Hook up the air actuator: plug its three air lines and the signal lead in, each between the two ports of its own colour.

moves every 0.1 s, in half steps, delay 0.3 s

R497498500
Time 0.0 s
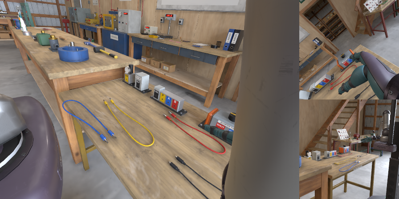C530 R555556321490534594599511507096t515488623i521606624m504606625r487607622l472604602e502457261

hold
Ri501500500r500489501l500498501
Ri502500500m501500500r500458494l502476507
Rm502500500r502436467l506446496
Rm502500500r503447447l507438468
Ri501500500r502474452l504460454
Rl502486464
Rl501500485
Rr500501497l501500497
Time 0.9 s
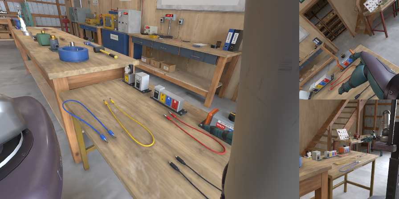C530 R555556321490534594599511507096t515488623i523606624m506606625r489544593l477552599e502457261

Rl501500498 B501503500
B502511502
Rl500500498 B504521504
Rl500500498 B507532505
B509541506
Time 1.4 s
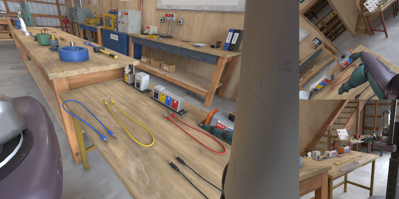C530 R555556322490534594599511507096t515488623i524605624m506606625r490540566l479539563e502457261

Rl500500498 B510549508
B511556509
B512561510
B513563510
B513564511
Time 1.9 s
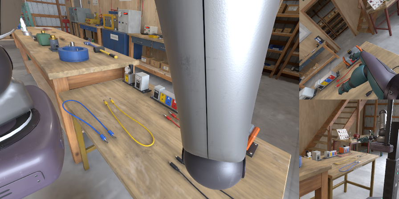C530 R546556341488534593599511509096t515488623i524605624m506606625r490540566l479539560e494457280

B513564510
B513563510
B512559509
B511553509
B509545508
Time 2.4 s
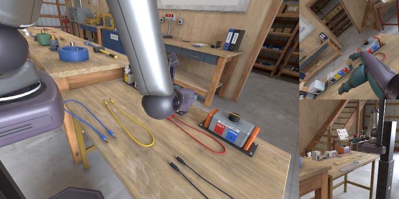C530 R525556381484534593599511513096t515488623i524605624m506606625r490540566l478539560e474457321

B508537506
B506528504
R501500496 B504518503
B502508502
hold
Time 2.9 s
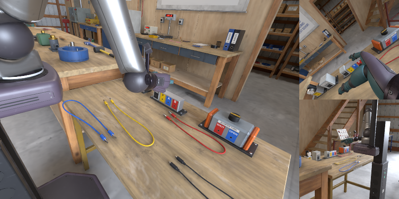C530 R511556406481534592598511516096t515488623i524605624m506606625r490540566l478539560e464457341

hold
hold
hold
hold
R483508506494500494500t500510501i500486501m500489500
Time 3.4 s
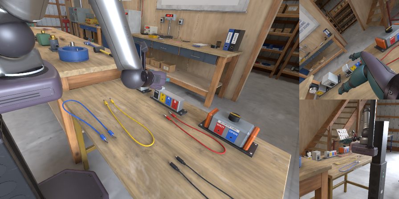C530 R509556410481534592598511516096t515488623i524605624m506606625r490540566l478539560e462457345

R469516511486502489500t500512501i500485501m500488500
R455520517472502477500t500512501i500487500m500488500
R450520521458504469500t500512500i500489500m500488500
R445518524446502463500t500513500i500488500m500488500
R442518527439500465500t500512500i500488500m500488500
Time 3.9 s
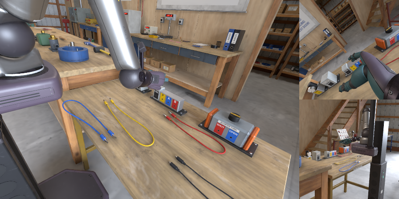C530 R507558411482537591598509516085t515496624i524594626m506598625r490540566l478539560e461457346

R442518527435498466500t500512500i500489500m500488500
R442520527434496467500t500511500i500488500m500488500
R442520527432494472500t500510500i500488500m500488500
R439522527431492476500t500509500i500494500m500489500
R429528531434488484500t500509500i500496500m500495500
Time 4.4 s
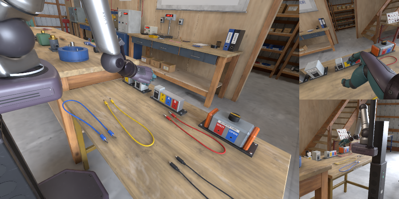C530 R495564416497573568598489515051t515513624i524577625m506581625r490540566l478539559e452447362

R415536537439484493500t500503500m500496500e428490595
R402548544452478506500t500504500e452504579
R393560545466474514500t501506499i500495499m500495499
R393576545479472516500t500502500i500499500m500499500
R401586542489472511500
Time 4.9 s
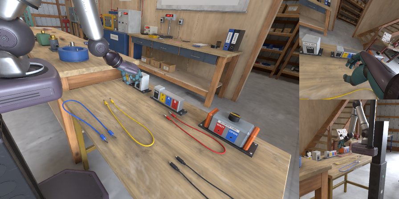C530 R481571422508597523594485531025t515526625i524566626m506567626r490540566l478539559e435441385

R429590534494476506500i500502500
R459584524499482501500
R484564513i500501500
R497540506
R501518501
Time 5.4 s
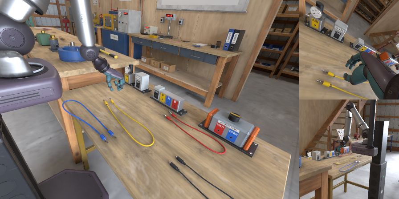C530 R458589431497600506586500551021t515529624i524564625m506565625r490540566l478539559e437450404

R501506499
hold
hold
hold
hold
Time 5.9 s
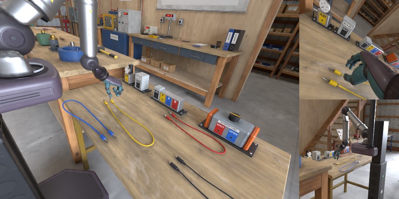C530 R456598433497600506584500554022t515528624i524565625m506565625r490540566l478539559e443459412

R501498496
hold
R500498494
hold
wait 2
R493510504
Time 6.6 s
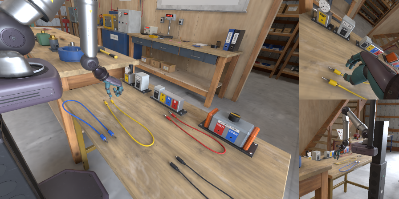C530 R456598433497600506584500554022t515528624i524565625m506565625r490540566l478539559e443459412

R487524510501500501500
R487542510
R493550504
R497546500
R497534497
R500520497500500500500
